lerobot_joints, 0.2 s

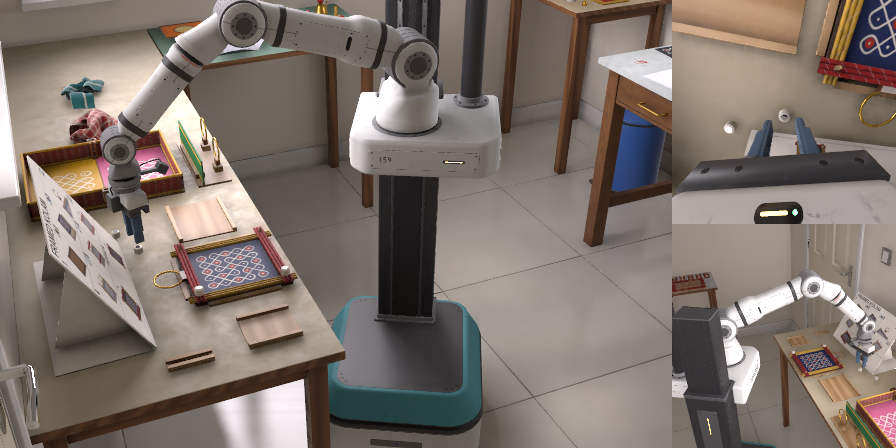R joints 65 65 71 0 45 -18, 341 -598 52, -1 1 -100, 72 69 0, 32. Torso joints 573. Base. Camera 1871 86 1037, -85 -12 -52, -13 99 -2
{"j1.pos": 64.8, "j2.pos": 65.4, "j3.pos": 70.6, "j4.pos": -0.2, "j5.pos": 44.7, "j6.pos": -18.3, "grip.pos": 29, "t1.pos": 572.5, "forward.pos": 0.0, "left.pos": 0.0, "turn_left.pos": 0.0}

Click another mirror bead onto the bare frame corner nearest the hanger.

{"j1.pos": 64.7, "j2.pos": 67.6, "j3.pos": 69.7, "j4.pos": -0.2, "j5.pos": 43.4, "j6.pos": -18.2, "grip.pos": 29, "t1.pos": 572.6, "forward.pos": 0.0, "left.pos": 0.0, "turn_left.pos": 0.0}
